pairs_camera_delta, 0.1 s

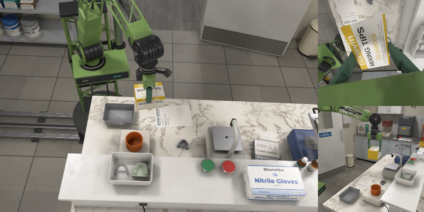R -51 -59 1255, -5 60 80, 18 79 -58, 83. Base. Camera 1418, 5 -60 -80

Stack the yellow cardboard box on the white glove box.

position x=+20 y=+14 z=-13 rotation rx=+0.0 ry=-0.6 rz=-0.8 grip=-4 | base forward=+0 left=+0 turn_left=+0.0
